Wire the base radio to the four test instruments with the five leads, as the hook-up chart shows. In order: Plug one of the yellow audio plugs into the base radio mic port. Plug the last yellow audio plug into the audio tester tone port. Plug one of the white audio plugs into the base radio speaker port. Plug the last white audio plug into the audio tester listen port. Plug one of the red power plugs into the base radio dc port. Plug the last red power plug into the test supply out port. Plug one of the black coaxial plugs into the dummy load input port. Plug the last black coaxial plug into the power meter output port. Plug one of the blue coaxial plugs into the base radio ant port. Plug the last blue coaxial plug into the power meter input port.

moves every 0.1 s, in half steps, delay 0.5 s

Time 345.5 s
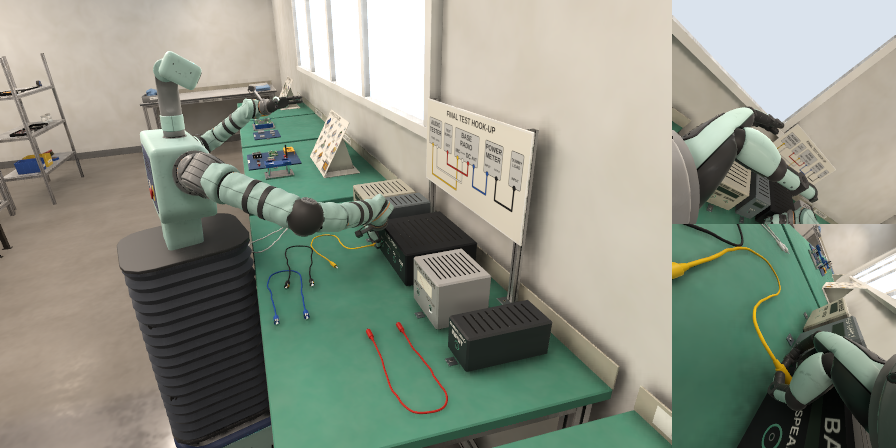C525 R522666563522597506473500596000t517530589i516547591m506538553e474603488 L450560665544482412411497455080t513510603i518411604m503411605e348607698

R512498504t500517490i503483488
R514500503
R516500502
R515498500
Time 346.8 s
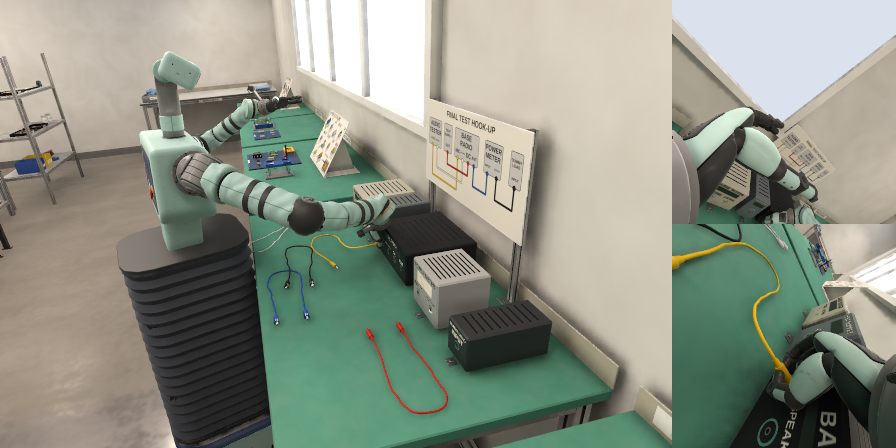C525 R523666564522597506473500596000t518530589i516547591m506538553e474603489 L450560665544482412411497455080t513510603i518411604m503411605e348607698

R491496499t501513493i502486492
Rt502515491i503485490
Rt502517490i504483488
Rt502518489
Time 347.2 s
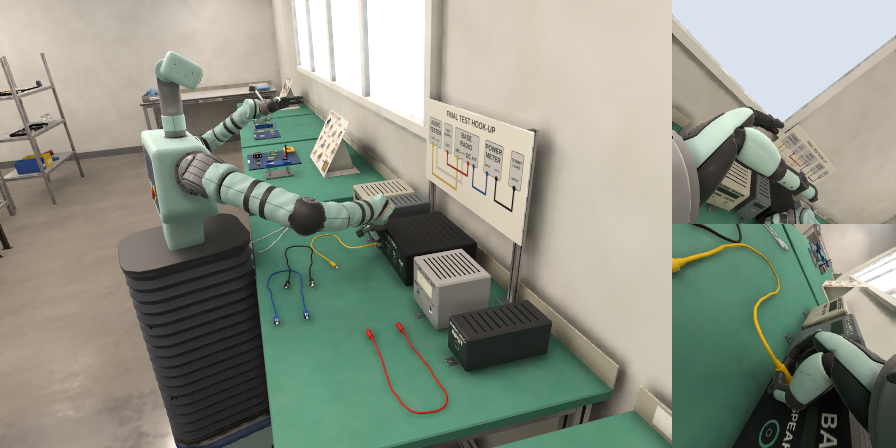C525 R523666564522597506474500597000t516530589i516547591m506538553e474603488 L451560665544483412411497455080t513510603i518411604m503411605e348606698

hold
R500498500
R507498502
R507496502
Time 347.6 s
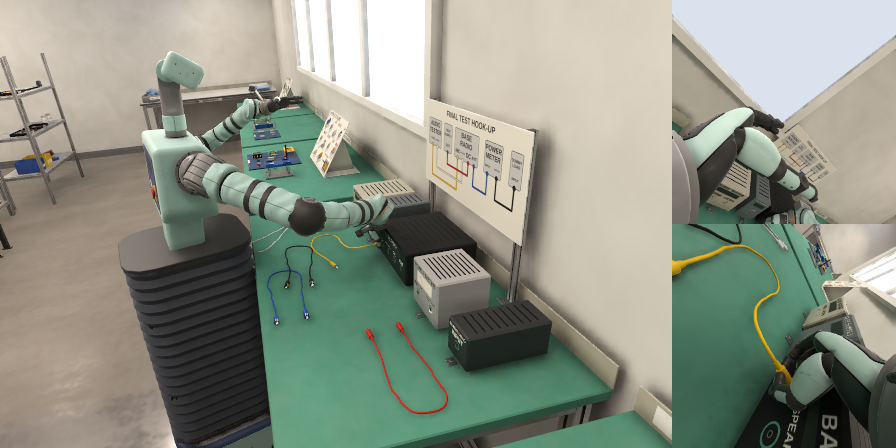C525 R522666564522597506474500597000t516530590i515547592m506538553e474602487 L451560665544483412411497455080t513510603i518411604m503411605e348606698

Rt501514493i503486491
R503498501t500505498i501495498
R500498500t499500500i500501500
R497498499t499499500
Rt499498500i499502500
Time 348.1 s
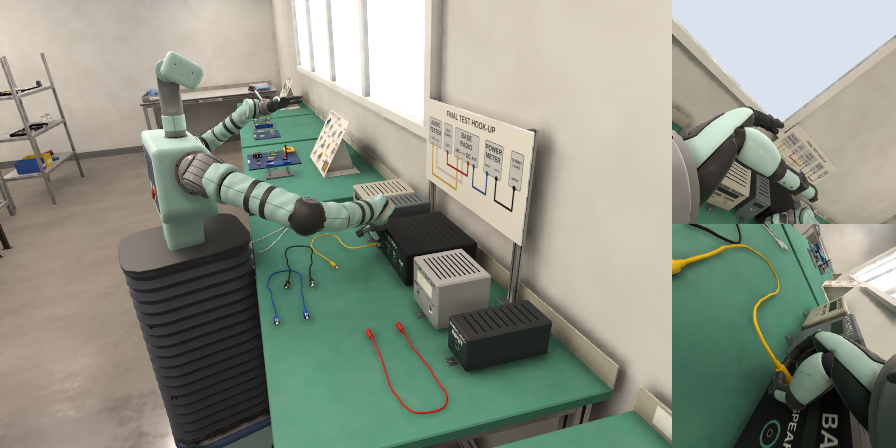C525 R523666564522597506474500597000t517530589i515547592m506538553e474603489 L450560665544483412411497455080t513510603i518411604m503411605e348606698

Rt500498500i500502500
R500494500t499494500i499507499m500500501
R497478499t498490501i499510499m500499505
R497456497501502497500i499508499m500498506
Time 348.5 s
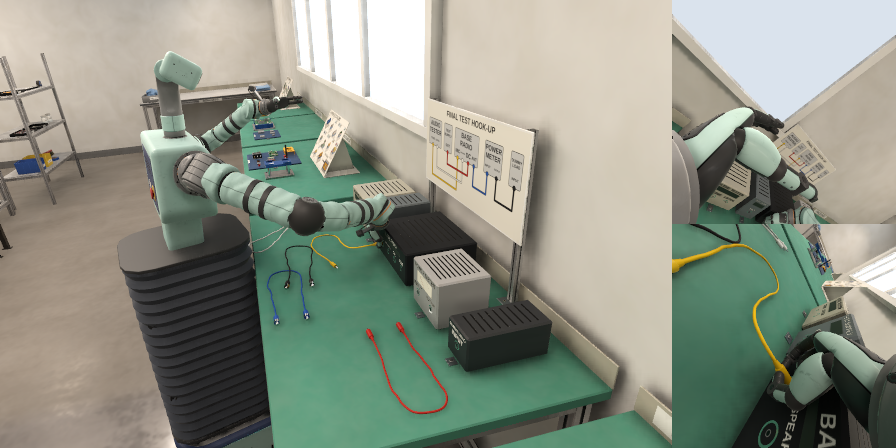C525 R523666564522597506474500597002t517528590i515549592m506538553e474603488 L451560665544483412410497456080t513510603i518411604m503411605e348606698

R494432496504504494500t498497500i499504500m500499506
R489418494505506491500t499501500m500500505
R489426494507506491500
R491444495509502490500
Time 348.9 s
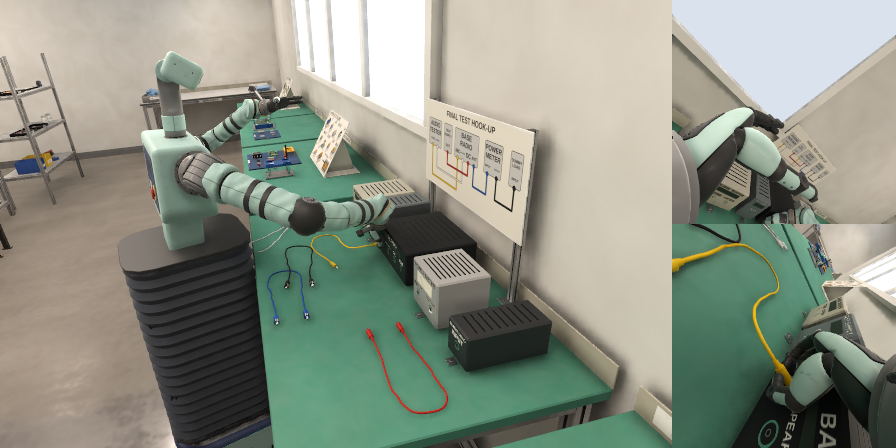C525 R523665564522597506474500597008t516524590i515553592m506538553e474602488 L451560665544483412411497455080t513510603i518411604m503411605e348606698

R496468495
R499486498m500500501
R500494500502502499500
hold
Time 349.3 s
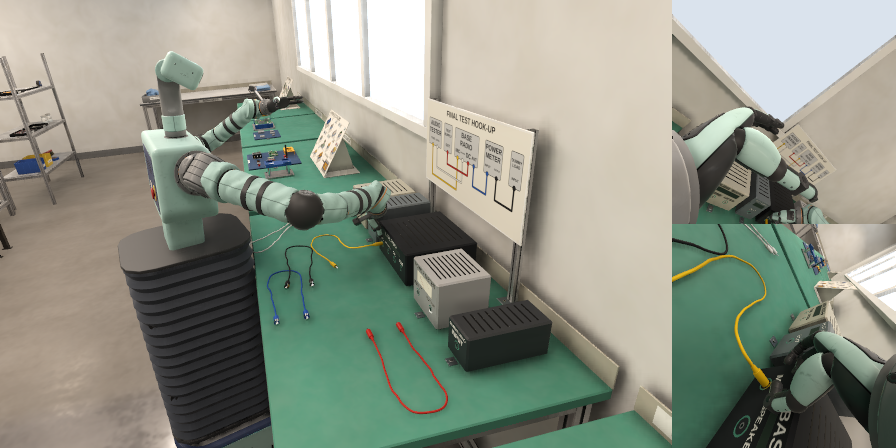C525 R522651563528596508477499597015t514519590i514559591m506536560e472593481 L451560665544482412410497456080t513510603i518411604m503411605e348606698

R497496499500500500500
hold
hold
R497498499
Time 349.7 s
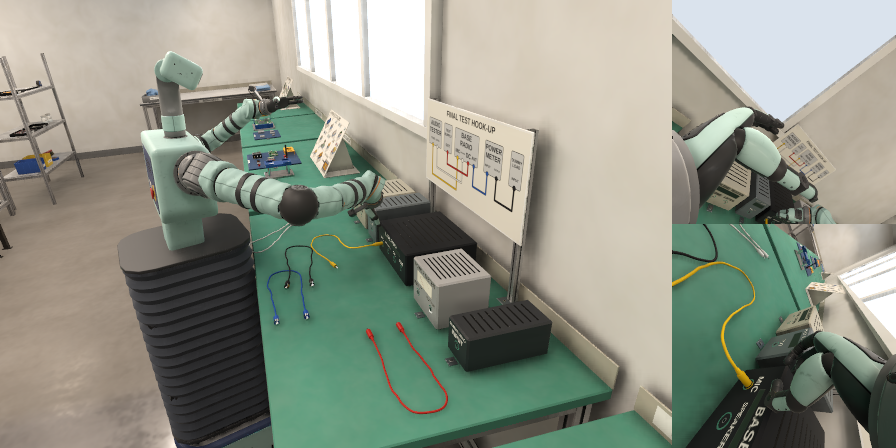C525 R521645563531595511478496597015t514520591i514559591m506537562e471592479 L451560665544483412411497455080t513510603i518411604m503411605e348606698

R495498498
R488498496500508500500
R478496494503520501500e492478486
R470496490503528501500
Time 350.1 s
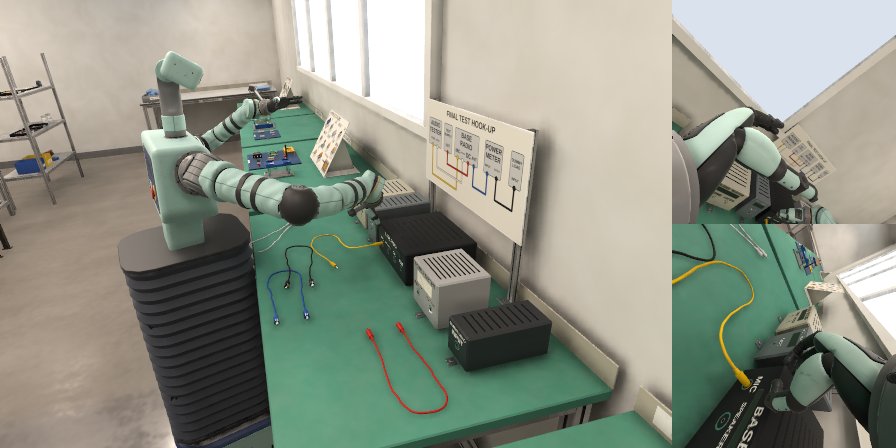C525 R521645563531594511478496598015t514520591i514559591m506537562e471592479 L451560665544483412411497455080t513510603i518411604m503411605e348606698

R463498489501532504500
R461500488504534505500
R461498488504534505500
R461500488504536505500
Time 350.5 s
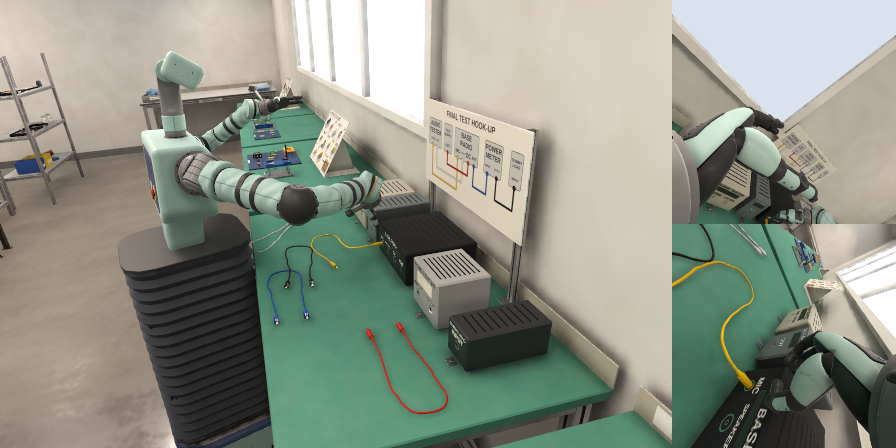C525 R519645562531595509486495599015t514520591i514559591m506537562e470589477 L451560665544482412411497455080t513510603i518411604m503411605e348606698

R461502488505536507500
R461504489507534506500
R461504489507534506500
R463504489506536504500
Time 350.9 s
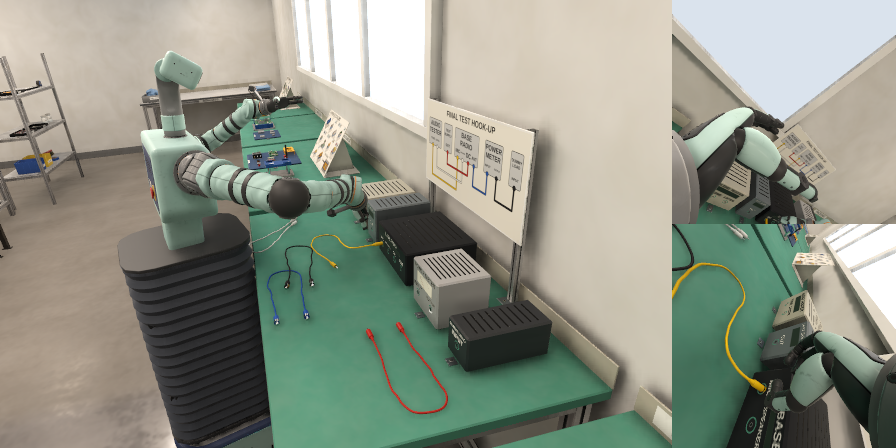C525 R511645559530595503511493599015t514520591i514559591m506537562e466583472 L451560665544482412410497456080t513510603i518411604m503411605e348606698

R463506489506536504500
R463508489502536506500
R463510489498536505500
R464510491493534505500
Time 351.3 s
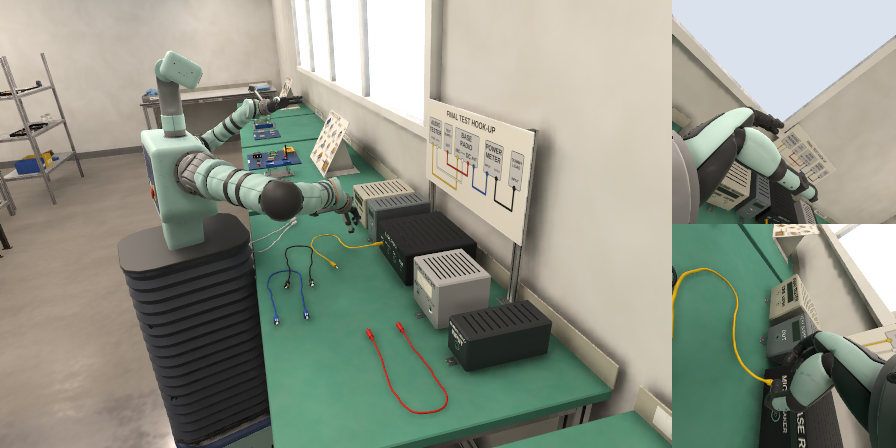C525 R503647557526596500537490592015t514520591i514559591m506537562e463584468 L451560665544482412410497456080t513510603i518411604m503411605e348606698

R466510490491534506500
R466512490491534506500
R466512490491532506500
R474510493491526504500
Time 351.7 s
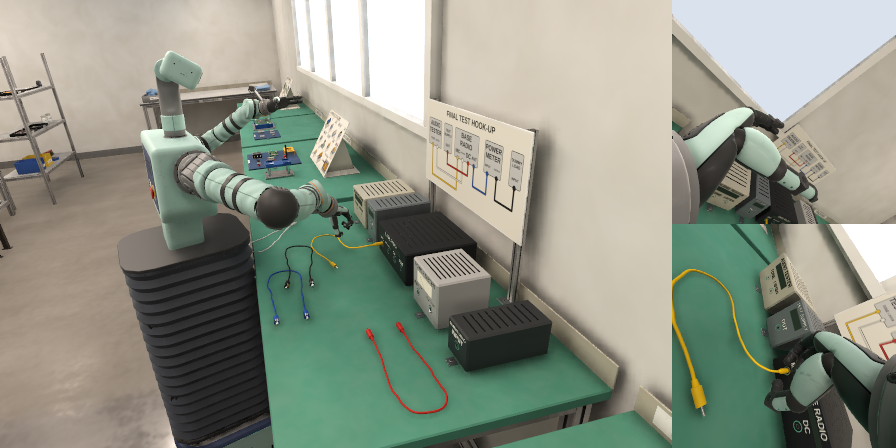C525 R495649554523597495561490579015t514520591i514559591m506537562e461589467 L451560665544483412411497455080t513510603i518411604m503411605e348606698

R481508495493518503500
R488504496496510501500
hold
hold
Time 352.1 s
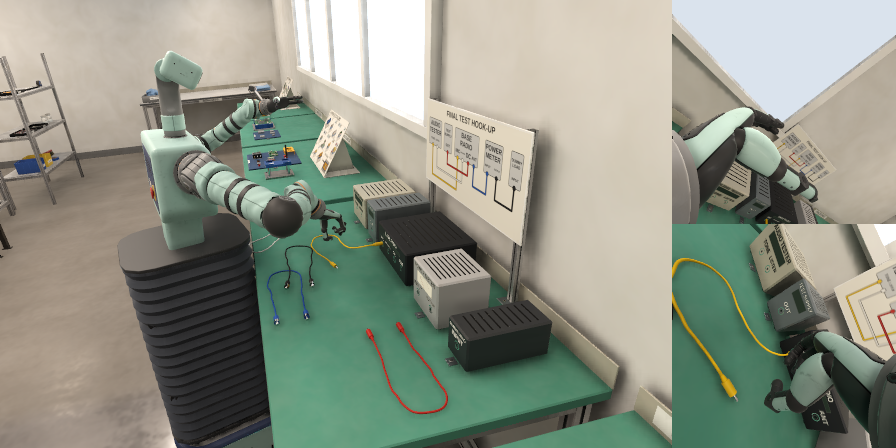C525 R488652552516597484579497561015t514520591i514559591m506537562e463596470 L451560665544483412411497455080t513510603i518411604m503411605e348606698

hold
R496522500500504500500
R496548500502506499500
R495566498500508500500
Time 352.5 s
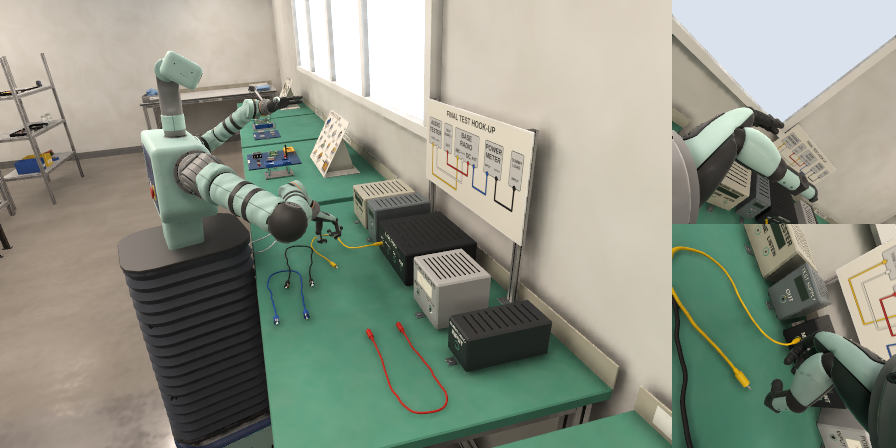C525 R485653551513597480584500554015t514520591i514559591m506537562e465599473 L451560665544482412411497455080t513510603i518411604m503411605e348606698

R493574498498508501500e491550514
R496564500498506501500e493540514
R497548499e493528509
R496534500
R497522499
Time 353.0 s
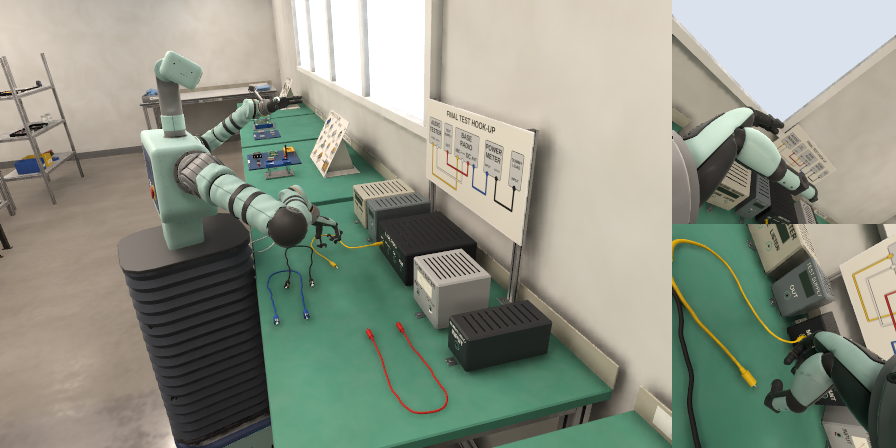C525 R485661551513597480586499551015t514520591i514559591m506537562e463607474 L451560665544482412411497455080t513510603i518411604m503411605e348606698

R499510498
R497504499i500500501
Rt501505500i501496501
hold
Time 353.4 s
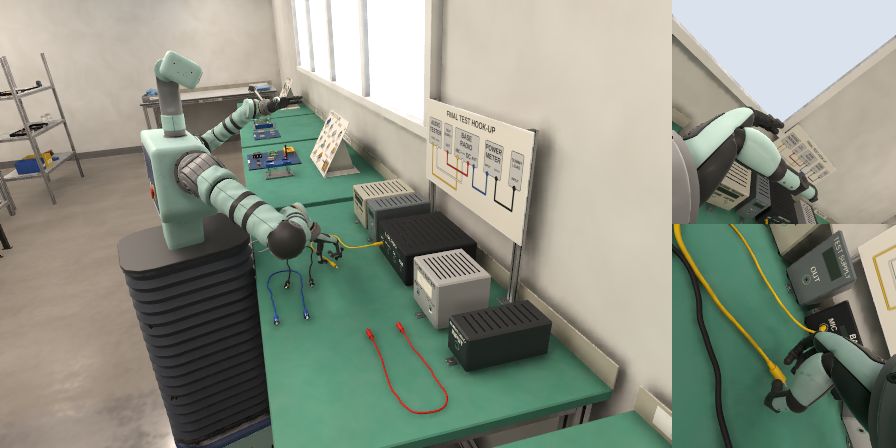C525 R484674551511597478588501548015t514520591i514559591m506537562e462614476 L451560665544483412411497455080t513510603i518411604m503411605e348606698

Ri500496501
Ri500496501
Ri500496501
Rt500501500
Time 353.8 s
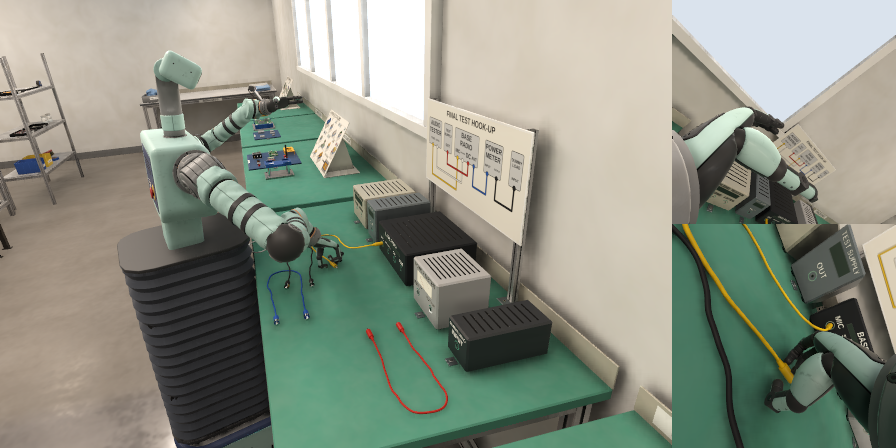C525 R484676551512597478588500548014t514520590i514559591m506537562e461614477 L451560665544482412411497455080t513510603i518411604m503411605e348606698

Rt500502500i500496501
Rt500503501
Ri500497502
Rt500503501i500497502
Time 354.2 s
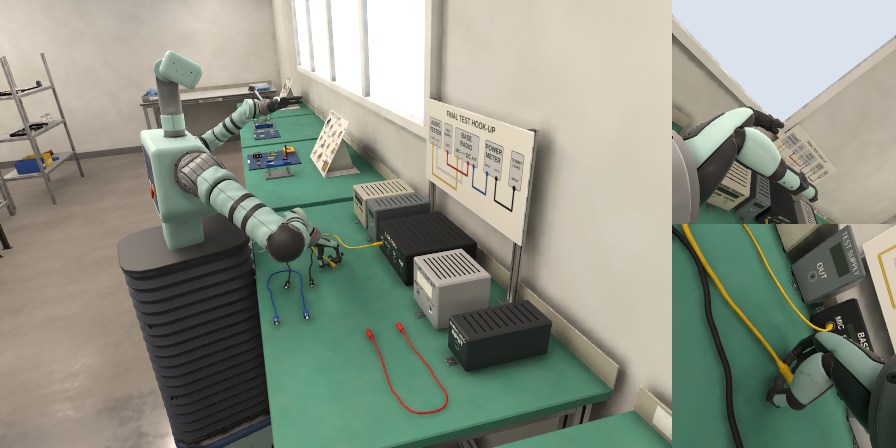C525 R484676551512597479588500548008t514525590i515554590m506537562e461614477 L451560665544482412411497455080t513510603i518411604m503411605e348606698

Rt501499500i500499500
Rt501504498i501496498m500500498
Rt501508496i501493496m500500497
Rt501509496i501492496
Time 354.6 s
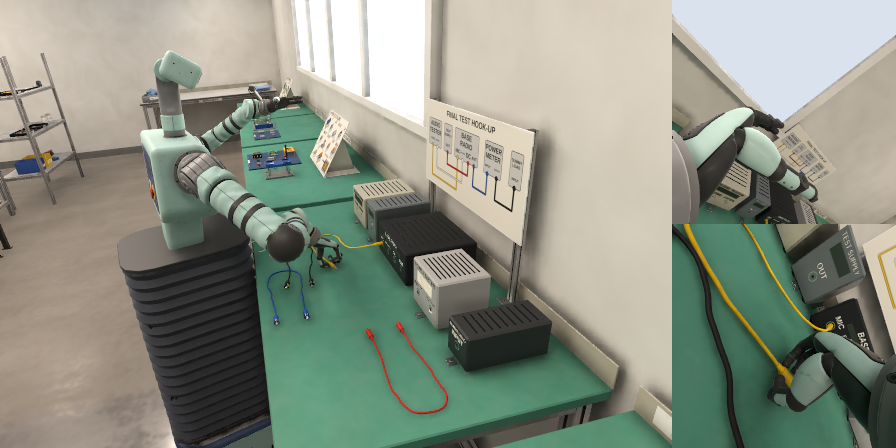C525 R484676551512597479588500548003t514527590i515550590m506537562e461614477 L451560665544482412411497455080t513510603i518411604m503411605e348606698

Rt501509496i501491497m500500497
Rm500500497
hold
Ri502491496m500500497
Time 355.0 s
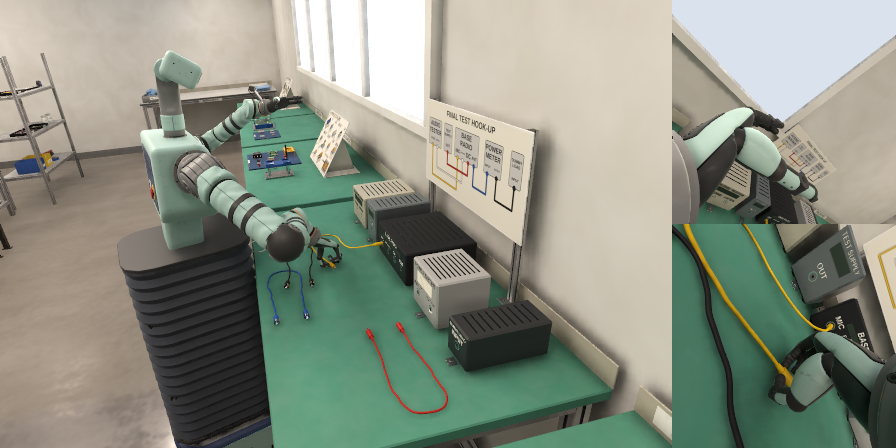C525 R484676551512597479588500548001t514528589i516549590m506537561e461614477 L451560665544482412411497455080t513510603i518411604m503411605e348606698

hold
R499492496501500502500
R497474497503500501500m500500498
R498456501509496494500t501507498i500493497m500500498
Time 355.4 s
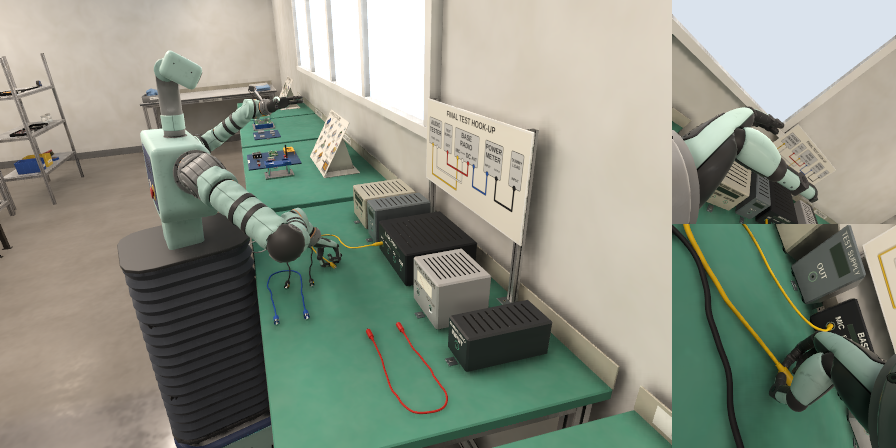C525 R484676551512597479588500548001t514529589i515548590m506537557e461614477 L451560665544482412411497455080t513510603i518411604m503411605e348606698

R498450507518490491500t501503499i499496498
R497450514523484489500m500501498
R495456521525480488500t502505498i501495497
R495462532527478487500t501506497i501494497
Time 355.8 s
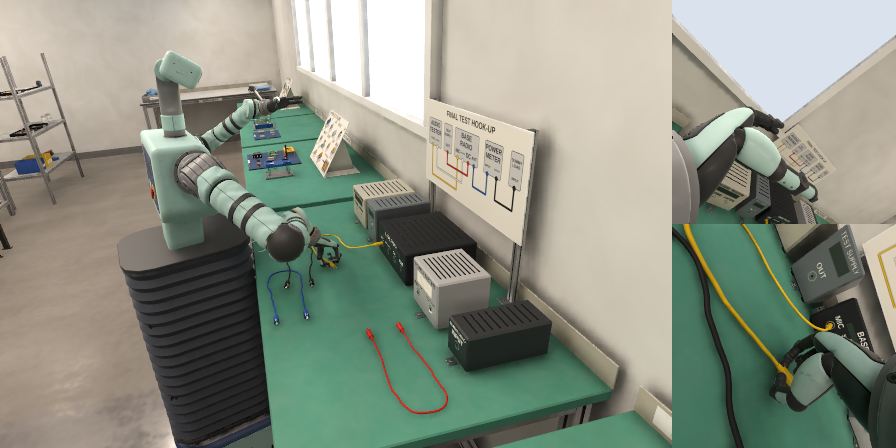C525 R484674551511597480588500548000t514529589i517548591m506537555e462613476 L451560665544482412411497455080t513510603i518411604m503411605e348606698

R497466540528478489500t501507497
R495468553520474492500t501508496i501492496
R493464569508466493500t501509496i502492495e529496529
R492462578502464493500e541492544
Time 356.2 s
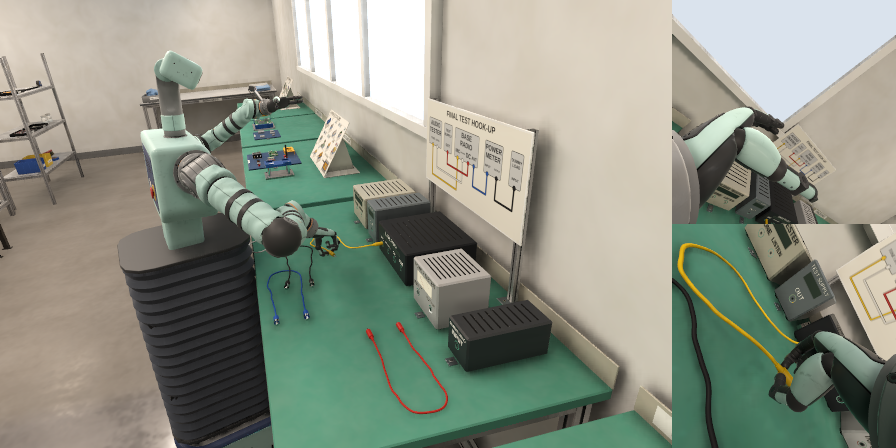C525 R484664555520598497581485556002t515528590i515548591m506538553e460606470 L451560665544482412411497455080t513510603i518411604m503411605e348606698

R494464582499462496500t501510496i502491495
R493472585499462496500
R491480585498462494500
R491488585498462494500
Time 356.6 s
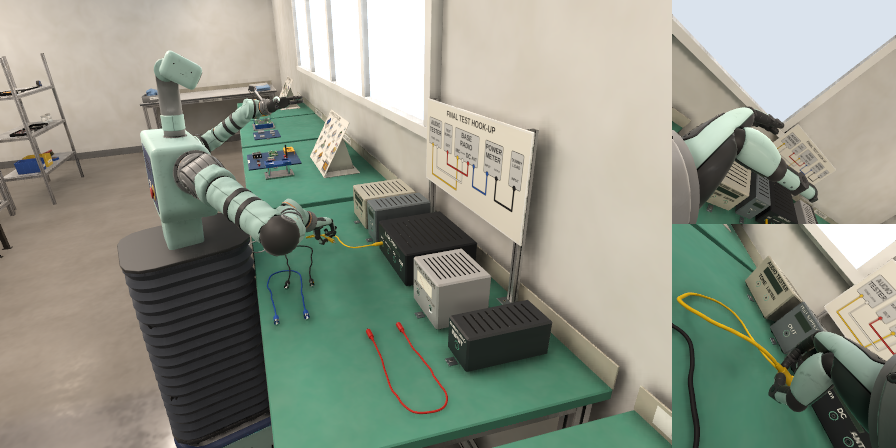C525 R483656567526595515567471569001t515529589i515548591m506538552e462605472 L451560665544483412411497455080t513510603i518411604m503411605e348606698

R492498587498464494500
R492510587497464493500
R490518584497462493500
R490522577493464494500
